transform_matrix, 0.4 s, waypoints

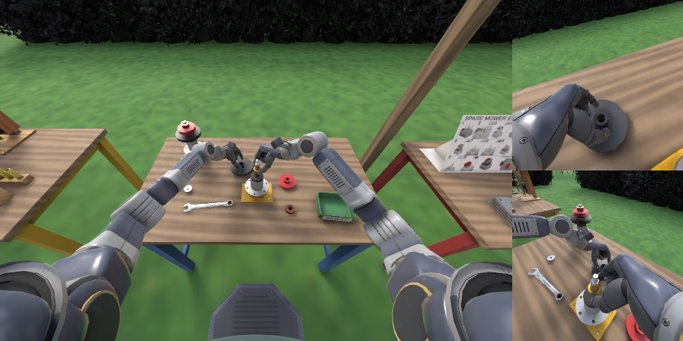R 540 -4 976, -22 48 -85, 91 42 1, 14, tips 15 25 124, 15 62 126, 7 45 63, -10 43 56, -22 41 51. L 693 79 841, -4 -48 -88, -100 9 0, 32, tips 15 -15 124, 15 -80 125, 6 -43 75, -10 -40 66, -22 -39 59. Base. Head 0 50. Camera 112 0 1473, 64 0 -77, 0 -100 0
right matrix: -0.359 0.908 -0.216 0.540 0.768 0.419 0.484 -0.004 0.530 0.008 -0.848 0.976; gripper: 0.014; thumb: 0.015 0.025 0.124; index: 0.015 0.062 0.126; middle: 0.007 0.045 0.063; ring: -0.010 0.043 0.056; little: -0.022 0.041 0.051
left matrix: -0.081 -0.996 -0.044 0.693 -0.871 0.092 -0.482 0.079 0.484 -0.001 -0.875 0.841; gripper: 0.032; thumb: 0.015 -0.015 0.124; index: 0.015 -0.080 0.125; middle: 0.006 -0.043 0.075; ring: -0.010 -0.040 0.066; little: -0.022 -0.039 0.059
base: 0.000 0.000 0.000
head: 0.002 0.874

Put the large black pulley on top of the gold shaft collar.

right matrix: -0.359 0.908 -0.216 0.539 0.769 0.419 0.484 -0.004 0.529 0.008 -0.848 0.946; gripper: 0.000; thumb: 0.017 0.046 0.118; index: 0.018 0.042 0.118; little: -0.021 0.041 0.051
left matrix: -0.081 -0.996 -0.041 0.692 -0.872 0.090 -0.481 0.079 0.483 -0.003 -0.876 0.831; gripper: 0.023; thumb: 0.015 -0.021 0.124; index: 0.015 -0.072 0.126; middle: 0.006 -0.044 0.074; ring: -0.010 -0.040 0.067; little: -0.021 -0.038 0.059
